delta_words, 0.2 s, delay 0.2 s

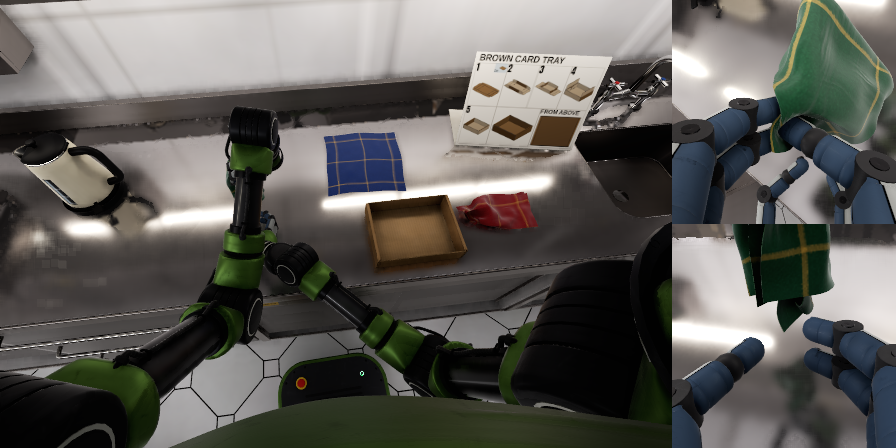R -221 714 403, -32 44 84, 94 0 35, 26, tips 0 -22 146, 12 21 147, -12 21 146. L -241 616 471, -64 76 9, 73 57 37, 0, tips 0 5 142, 12 -6 145, -12 -5 146. Base. Camera 847, 0 88 48, 100 0 0

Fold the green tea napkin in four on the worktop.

R right 1 up 2 near 3 cw 1t500500500i500500499m500499500 L left 8 near 3 ccw 19t500478486i500518490m500523487 B500500500
